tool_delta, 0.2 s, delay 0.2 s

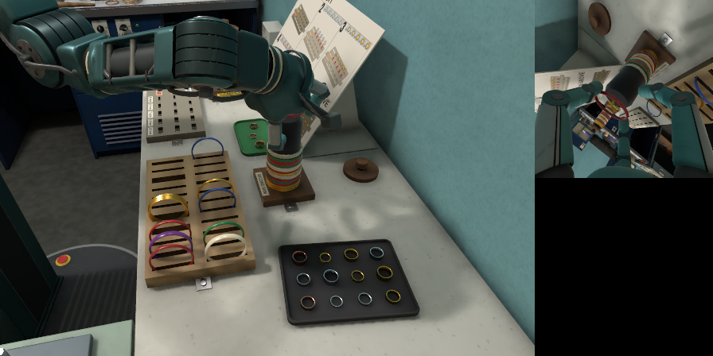R 31 334 552, 12 81 57, -93 29 -22, 65, tips 0 -44 153, 29 17 151, -39 22 152. Base. Camera 1325, 1 64 77, 100 -1 0

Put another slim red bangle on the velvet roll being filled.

R510505518501499500485t500508499i499500500m509495498
